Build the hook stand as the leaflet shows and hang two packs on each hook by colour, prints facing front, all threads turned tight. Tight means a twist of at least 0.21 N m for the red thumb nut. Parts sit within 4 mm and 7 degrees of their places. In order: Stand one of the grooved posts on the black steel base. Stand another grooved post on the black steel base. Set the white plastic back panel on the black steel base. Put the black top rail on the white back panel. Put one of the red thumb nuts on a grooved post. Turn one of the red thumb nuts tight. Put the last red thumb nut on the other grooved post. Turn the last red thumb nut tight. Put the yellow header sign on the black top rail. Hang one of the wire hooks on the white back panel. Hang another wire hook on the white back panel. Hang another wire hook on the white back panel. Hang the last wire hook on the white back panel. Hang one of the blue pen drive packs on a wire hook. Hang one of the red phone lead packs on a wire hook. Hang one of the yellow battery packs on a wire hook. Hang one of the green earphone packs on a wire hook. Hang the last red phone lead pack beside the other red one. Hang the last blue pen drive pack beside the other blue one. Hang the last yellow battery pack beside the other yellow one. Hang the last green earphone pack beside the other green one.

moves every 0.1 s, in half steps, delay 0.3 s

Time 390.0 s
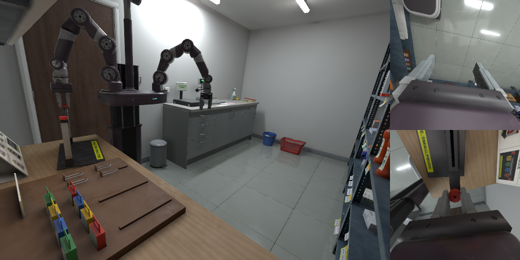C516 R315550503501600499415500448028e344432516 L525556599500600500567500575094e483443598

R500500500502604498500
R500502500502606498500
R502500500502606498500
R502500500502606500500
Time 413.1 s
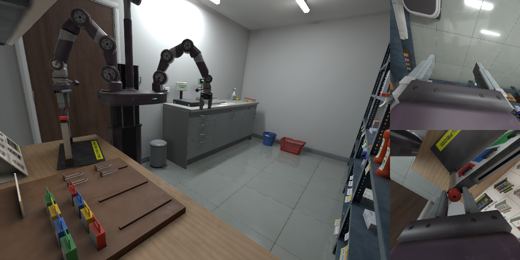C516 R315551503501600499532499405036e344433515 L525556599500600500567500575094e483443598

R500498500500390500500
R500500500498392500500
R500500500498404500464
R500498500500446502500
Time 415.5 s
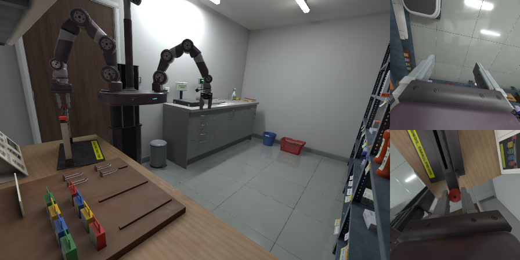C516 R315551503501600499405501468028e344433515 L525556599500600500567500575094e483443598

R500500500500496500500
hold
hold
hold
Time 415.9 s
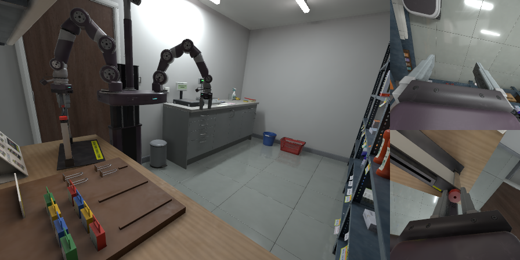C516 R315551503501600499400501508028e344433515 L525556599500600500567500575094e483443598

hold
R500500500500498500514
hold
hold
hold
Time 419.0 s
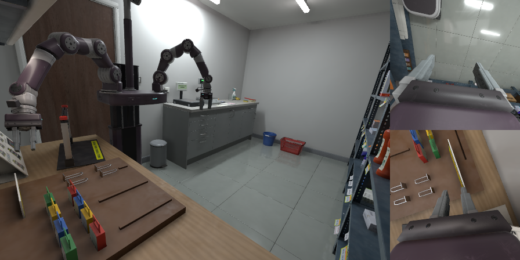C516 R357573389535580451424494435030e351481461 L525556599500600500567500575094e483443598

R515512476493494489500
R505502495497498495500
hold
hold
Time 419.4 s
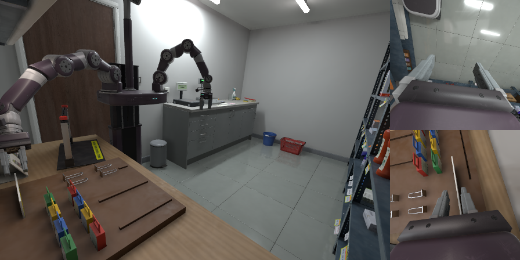C516 R364581374551572453433499426030e350497455 L525555598500600500567500575094e483443598

hold
hold
hold
R499498504
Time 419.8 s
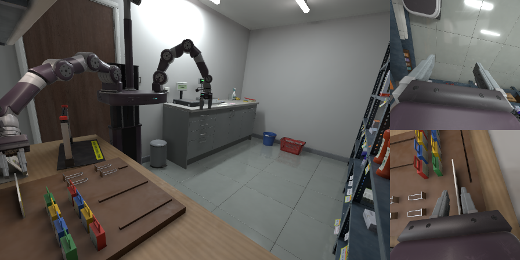C516 R364581374553570452433499425030e349500454 L525556599500600500566500575094e483443598

hold
hold
hold
hold
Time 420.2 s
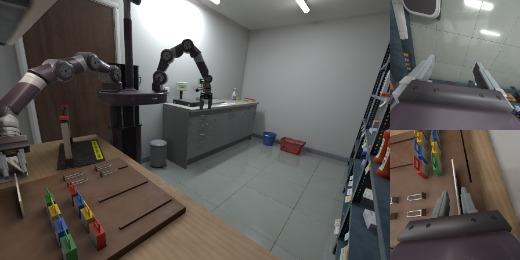C516 R364581374553570452433499425030e349500454 L525556599500600500567500575094e483443598

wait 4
R507508494
R513520485
R516524482500502500500
R515522484
R513518487
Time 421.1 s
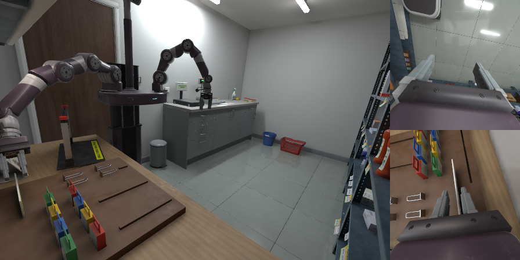C516 R366584372553570452434499425030e350504453 L525556599500600500567500575094e483443598

R512514489
R507508496
hold
hold
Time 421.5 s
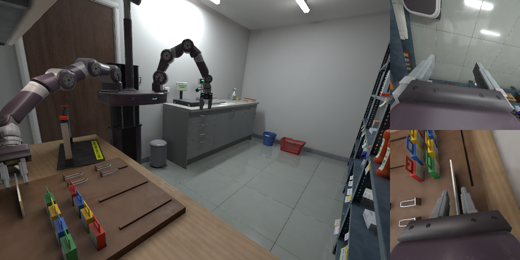C516 R369589368552571452433500426030e353511452 L525556599500600500567500575094e483443598

R498496502498500500470
hold
R498498502500500500500
hold
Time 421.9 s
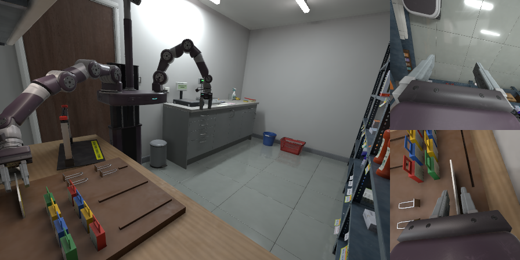C516 R370589368552570452433499426030e353512452 L525556599500600500567500575094e483443598

hold
R500498502
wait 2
R498476502
R498450502
R501430504
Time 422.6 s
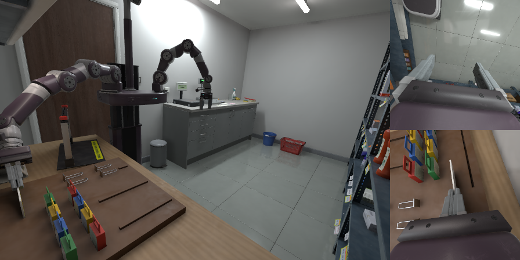C516 R370589368552570452433499426003e353512452 L525556599500600500567500575094e483443598

R501422504
R502412508498498502500
R506408519494498508500
R515412548482494519500
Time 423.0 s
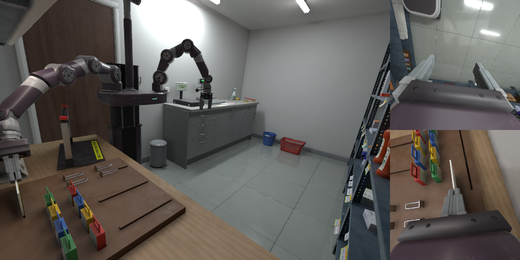C516 R370578368552570451433499426003e353499452 L525556599500600500567500575094e483443598

R526422578473492527500
R536428596477490526500e536386576 Le498500500
R541430599486488520500
R549428598496486509500
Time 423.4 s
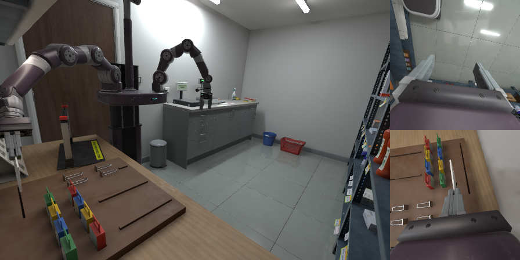C516 R371562373548570446434488426003e355481458 L525555598500600500567500575094e483443598

R554430592506486501500
R560428591513486493500
R562426591518486488500
R562426595521486485500
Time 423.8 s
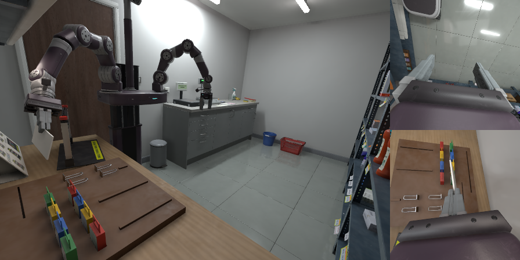C516 R379547394542568440442469425003e363459475 L525556599500600500567500575094e483443598

R563428597523484483500
R559434597521484483500
R553440597517484486500
R541454581512486489500
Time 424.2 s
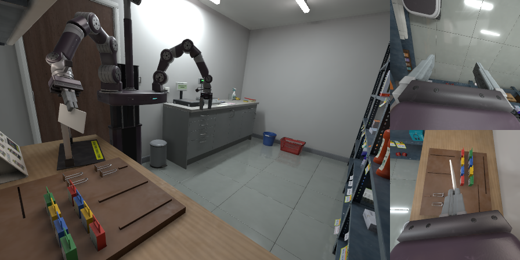C516 R392531414551571452448482417003e368442490 L525556599500600500567500575094e483443598

R528468561508490492500
R513484532
hold
hold
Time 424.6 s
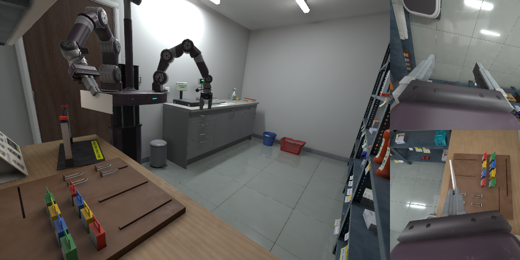C516 R404518436563570467456498410003e371432506 L525556599500600500567500575094e483443598

hold
R498498502
Re500484482
R498498502500498500500
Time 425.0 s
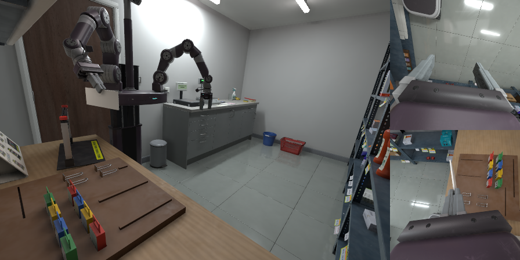C516 R405517438564570469457499410003e371431507 L525556599500600500567500575094e483443598

hold
B499501495
B497503482
B494507465
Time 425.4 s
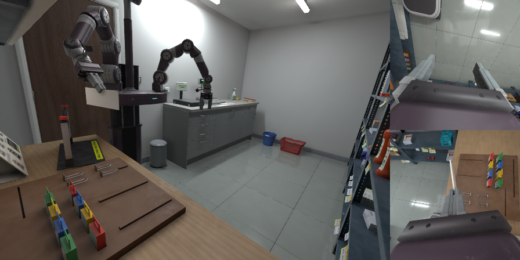C516 R405517439564570470458500409003e371431506 L525556599500600500567500575094e483443598

B492510451
B491511443
B491511442
B492510449
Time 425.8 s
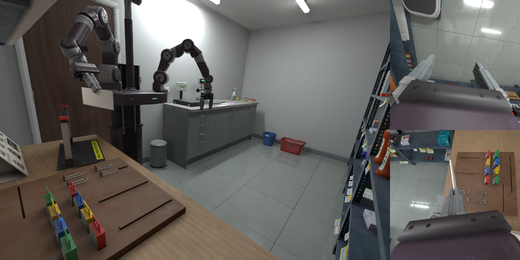C516 R398518439563570466453500412003e367431510 L526556593500600500571500571094e484443595

B494507462
B496504479
B497502488
B496503481
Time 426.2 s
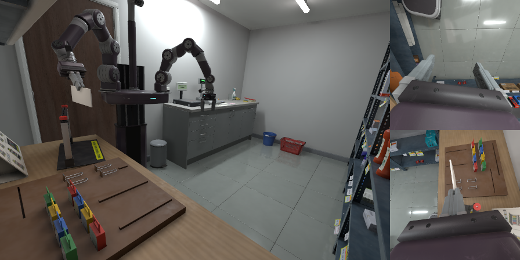C516 R376517448556570456439499421003e357431521 L528556577500600500582500558094e487443585

B492505464
B489507449
B488508443
B488508443
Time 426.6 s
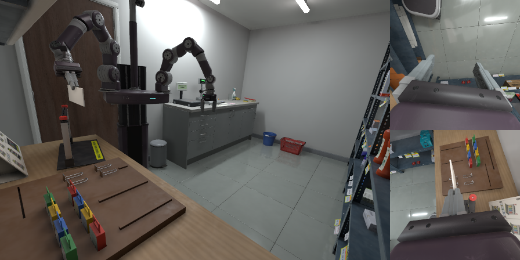C516 R366517451552570452433500426003e352431528 L528556569500600500586500551094e487443579

B489507450
B492505464
B497503483
hold
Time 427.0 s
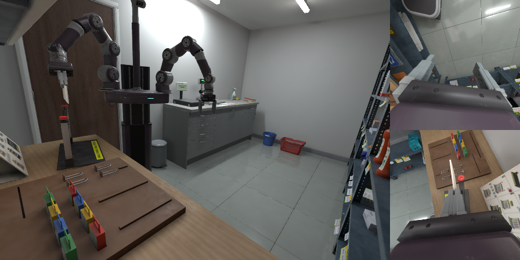C516 R347517463545570445422500437003e346431539 L525556555500600500592500538094e486443572

hold
hold
hold
hold
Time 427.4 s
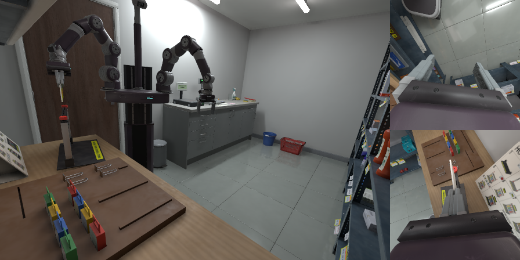C516 R339517469541570442418499442003e343431545 L523556549500600500595500532094e486443568

hold
hold
hold
R500522502
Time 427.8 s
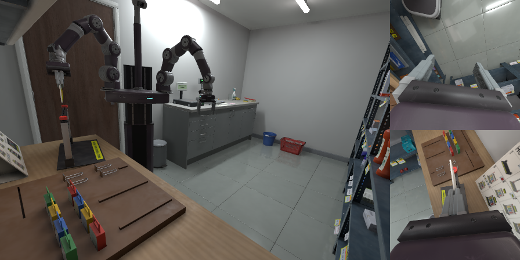C516 R339517469541570442418500442003e343431545 L523556548500600500595500532094e486443568

R498546502500502500500e484512475
R498550502e482514473
R498542502e485516479
R498524502e491510488
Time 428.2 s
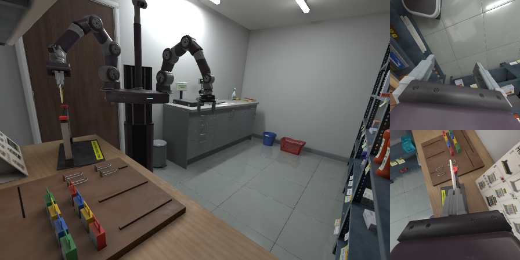C516 R340519469541570442419499442003e342431544 L523556548500600500595500532094e486443568

hold
hold
hold
hold
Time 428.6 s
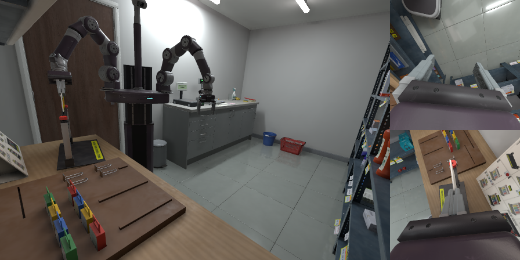C516 R339528468540570441418499443003e339434539 L523556548500600500595500532094e486443568

hold
hold
R498498500
hold
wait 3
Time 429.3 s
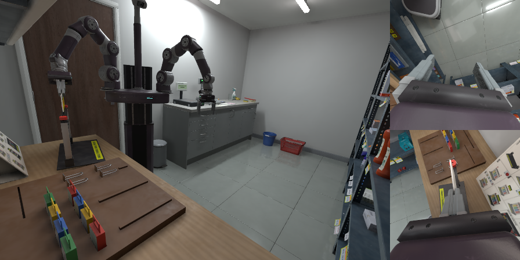C516 R339528468540570441418499443003e339434539 L523556548500600500595500532094e486443568

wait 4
R498502500
R500508500498500498500
R500508502497500497500
R498504502497500497500
R498504502
R500506502
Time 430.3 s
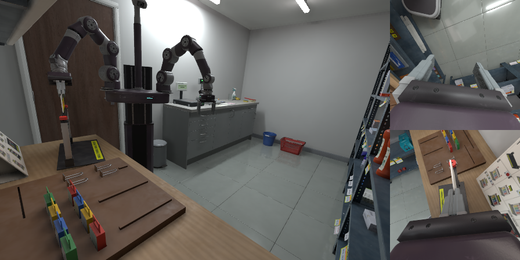C516 R339529468541569441418500443003e338436538 L523556548500600500595500532094e486443568

R500506502
R498504502
R499502504
R497500505
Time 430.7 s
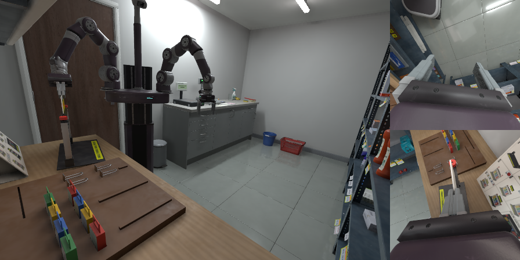C516 R339531468542568440418500443003e338436537 L523556548500600500595500532094e486443568

R497500505
hold
R498502502502500502500
R500504500505500503500
